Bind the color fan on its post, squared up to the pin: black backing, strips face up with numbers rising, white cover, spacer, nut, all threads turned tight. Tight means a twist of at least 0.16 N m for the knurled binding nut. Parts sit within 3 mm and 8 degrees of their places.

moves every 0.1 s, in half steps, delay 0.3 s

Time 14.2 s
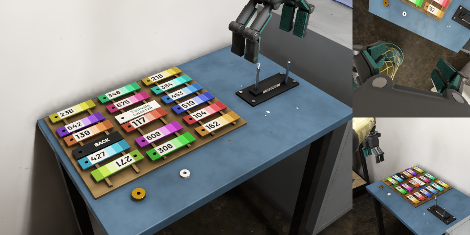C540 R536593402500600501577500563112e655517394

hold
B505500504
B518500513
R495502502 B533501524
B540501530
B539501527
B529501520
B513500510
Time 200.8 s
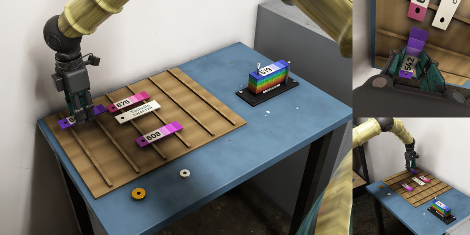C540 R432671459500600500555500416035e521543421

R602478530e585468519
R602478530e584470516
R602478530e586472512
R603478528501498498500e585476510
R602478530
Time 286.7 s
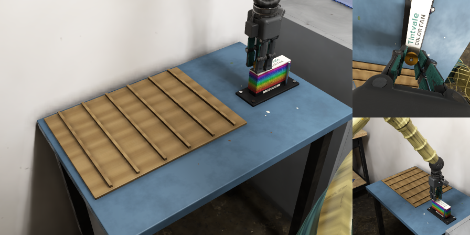C540 R553658491500600500543500410029e573507418

R500498500500522500500
R500498500501516498500
hold
R499500497500502500500
hold
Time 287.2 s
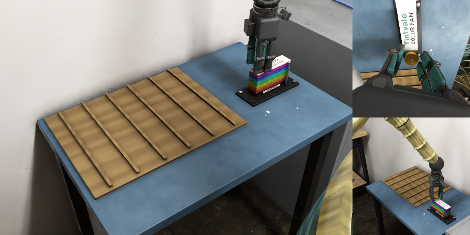C540 R553658491500600500519500402044e567506417

hold
hold
hold
R501482498
R501462498500500500516
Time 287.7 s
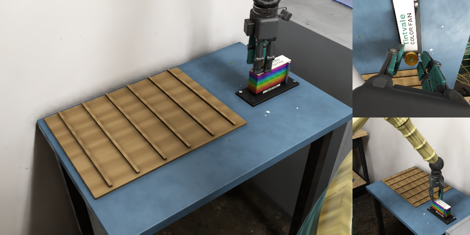C540 R553658491500600500517500401044e566506417

R498438499
R498422499
R499418497
R499420497
R498434499
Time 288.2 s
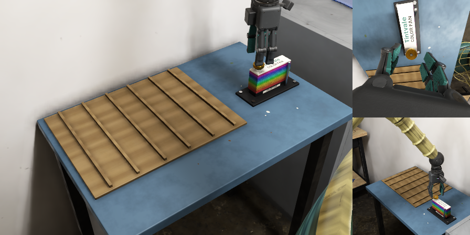C540 R553649492500600500517500401060e566502414

R500452500e510476480
R500476500
R500492500
hold
hold
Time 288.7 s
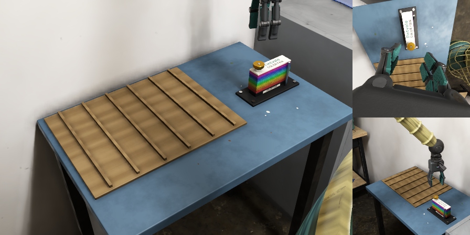C540 R553631491500600500517500401060e568491405

hold
hold
hold
hold
hold
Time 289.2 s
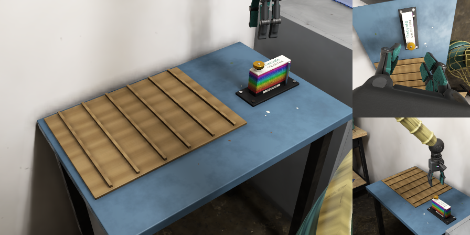C540 R553631491500600500517500401060e568491405

hold
hold
hold
hold
hold
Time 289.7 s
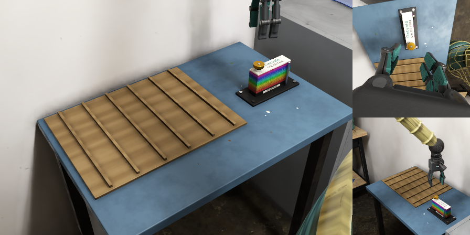C540 R553631491500600500517500401060e568491405

hold
hold
hold
hold
hold
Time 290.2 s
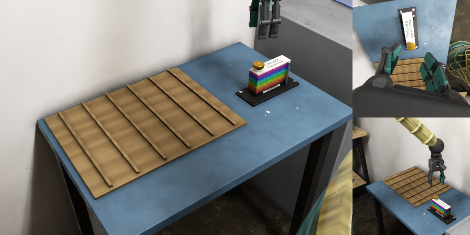C540 R553631491500600500517500401060e568491405

done
